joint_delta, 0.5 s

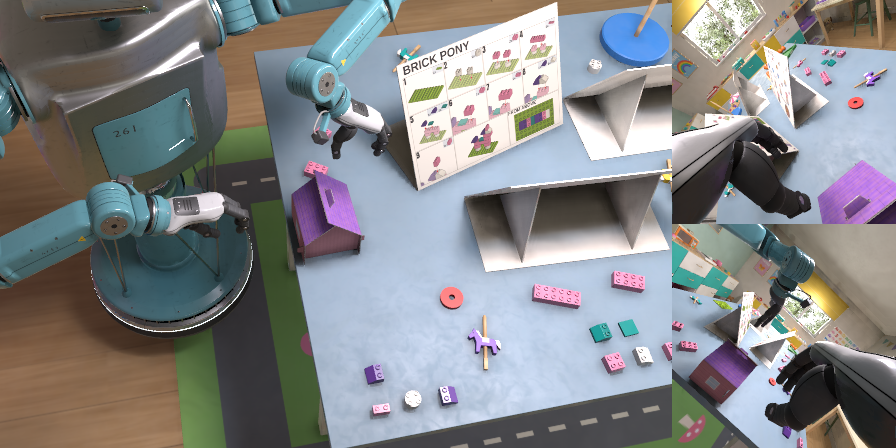R joints 87 39 -71 122 75 -46 13, 446 19 260, 11 36 -93, 30 88 38, 29, tips 15 25 124, 21 69 125, 4 69 125. L joints 136 59 -116 132 84 -107 138, 415 319 243, -2 -8 -100, -32 -94 8, 65, tips 15 -7 125, 21 -86 126, 4 -87 125. Torso joints 229. Base. Camera 1077 -208 1363, -42 31 -86, 54 84 4

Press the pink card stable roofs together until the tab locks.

R500500500500500499501499t500500500i500500500m500500500 L500501499499497498497499t500500500i500500500m500500500 B500500500
